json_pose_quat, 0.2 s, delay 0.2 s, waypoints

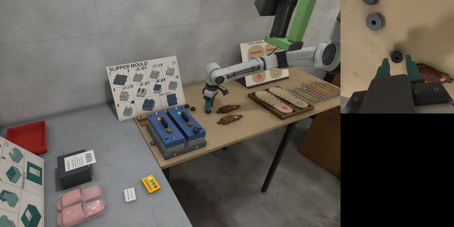R 824 139 12, 0 0 -100, 57 -82 0, 40. Base. Camera -56 762 717, 75 -32 -58, -39 -92 1
{"arm": {"position": [0.824, 0.139, 0.012], "rotation": [0.002, 0.954, 0.299, 0.000], "gripper": 0.040}, "base": [0.000, 0.000, 0.000]}

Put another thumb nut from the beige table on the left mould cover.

{"arm": {"position": [0.823, 0.140, -0.013], "rotation": [-0.001, 0.955, 0.298, 0.001]}}
